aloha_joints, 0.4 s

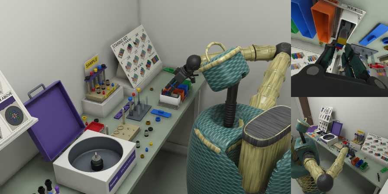R joints 146 67 43 130 -94 -54 39, 657 -277 923, 55 21 -81, -39 92 -3, 25. Torso joints 432. Base. Camera -598 977 1922, 66 -55 -52, -65 -76 -2
[2.554, 1.166, 0.758, 2.273, -1.641, -0.943, 0.685, 0.23, 0.432, 0.000, 0.000, 0.000]

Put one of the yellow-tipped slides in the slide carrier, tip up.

[2.542, 1.174, 0.748, 2.273, -1.646, -0.928, 0.684, 0.19, 0.432, 0.000, 0.000, 0.000]
